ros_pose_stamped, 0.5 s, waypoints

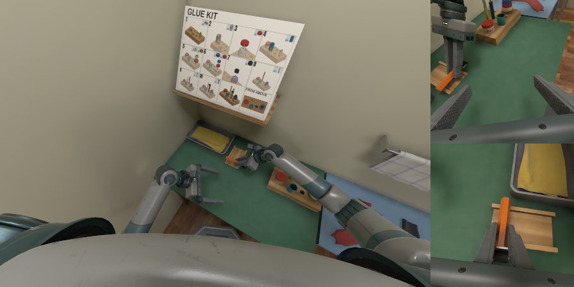R 551 -79 30, 22 53 -82, 92 -38 0, 21. L 364 14 119, 15 -75 -65, -98 -19 0, 127. Base. Head 6 54. Camera 126 7 799, 58 6 -81, 10 -100 0
right_pose: {position: {x: 0.5508, y: -0.0790, z: 0.0301}, orientation: {x: -0.793, y: -0.530, z: -0.249, w: 0.168}}
right_gripper: {position: 0.0207}
left_pose: {position: {x: 0.3644, y: 0.0142, z: 0.1190}, orientation: {x: 0.701, y: -0.576, z: 0.325, w: 0.267}}
left_gripper: {position: 0.1270}
base: {forward: 0.0000, left: 0.0000, turn_left: 0.000}
head: {pan: 0.099, tilt: 0.947}

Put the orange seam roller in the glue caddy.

right_pose: {position: {x: 0.5216, y: -0.1534, z: 0.1252}, orientation: {x: -0.698, y: -0.695, z: -0.175, w: -0.004}}
right_gripper: {position: 0.0148}
left_pose: {position: {x: 0.3643, y: 0.0141, z: 0.1190}, orientation: {x: 0.701, y: -0.576, z: 0.324, w: 0.267}}
base: {forward: 0.0002, left: 0.0001, turn_left: 0.000}
